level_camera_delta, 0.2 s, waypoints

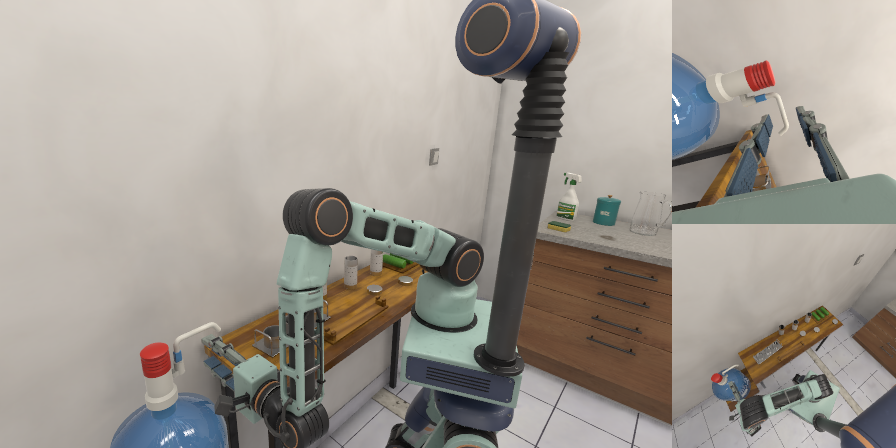R -261 508 672, -75 0 66, 1 -100 1, 45. Base. Camera 684, 0 30 95, 100 -1 0

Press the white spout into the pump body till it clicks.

done
